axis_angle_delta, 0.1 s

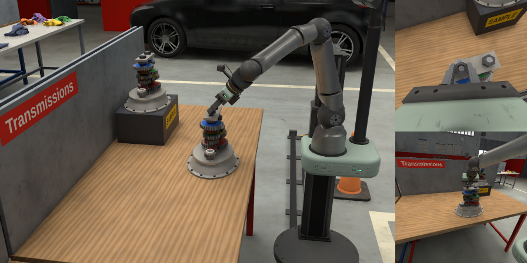R 285 -483 257, -17 -65 -74, -97 25 0, 29. Camera 1920 -252 863, -91 -16 -39, -17 99 -2

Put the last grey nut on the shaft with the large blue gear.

position: 0.0 0.0 -0.4; rotation: 0.68 0.17 -0.71 0.1; gripper: 0.0
